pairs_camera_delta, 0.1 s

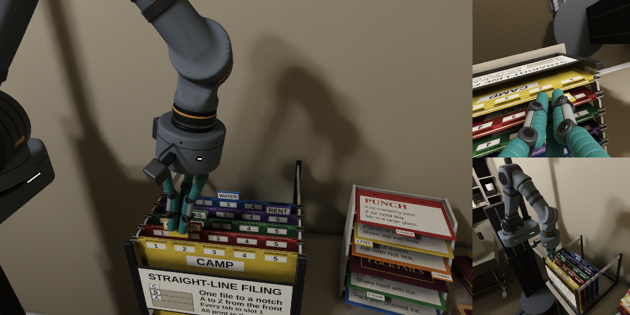R -102 117 557, -20 85 50, -92 2 -40, 7. Camera 674, -2 -88 -47

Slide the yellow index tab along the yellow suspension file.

position x=-37 y=+3 z=+10 rotation rx=+0.1 ry=-0.3 rz=+0.6 grip=-7
